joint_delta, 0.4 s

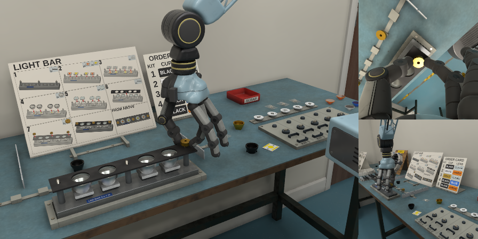R joints 2 51 60 116 -60 50 -132, 485 399 909, 0 1 -100, -71 -70 -1, 20, tips 0 -22 175, 30 95 176, 0 21 178, -30 95 176. Torso joints 523. Base. Camera -289 663 1308, 88 -28 -39, -32 -95 -4

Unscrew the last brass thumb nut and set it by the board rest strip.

R526541550499455548220485t500512496i500500500m500481493r500500500 B500500500
